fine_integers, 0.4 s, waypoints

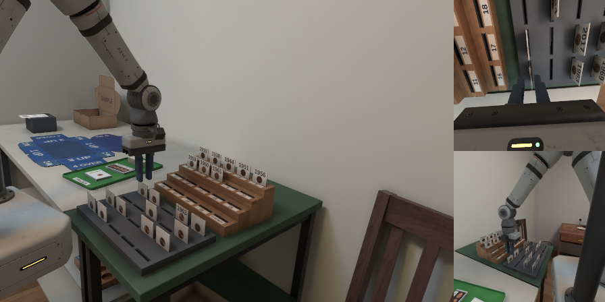R 104 457 900, 1 0 -100, -22 -97 0, 18. Base. Camera 733 -135 1238, -50 82 -28, 84 54 8
10353,45668,90036,31183,-3533,108,1765,0,0,0

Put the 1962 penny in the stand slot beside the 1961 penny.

10019,45581,87138,31175,-3516,88,1765,-4,0,1
